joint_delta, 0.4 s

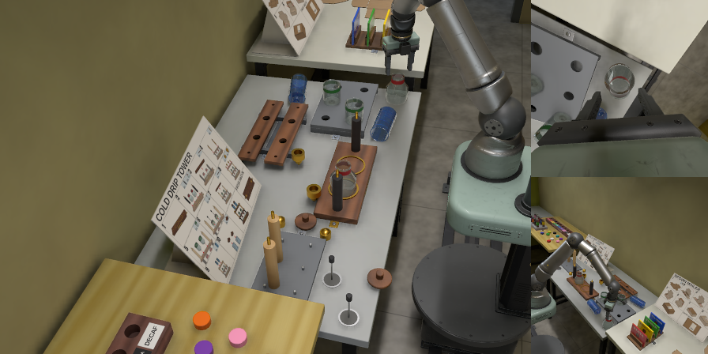R joints 20 34 -40 105 28 51 -14, 356 -385 124, 0 0 -100, -86 -50 0, 67. Torso joints 419. Camera 178 1348 1217, 28 -69 -67, -95 -30 -8

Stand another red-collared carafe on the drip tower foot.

R516525520508520469484500
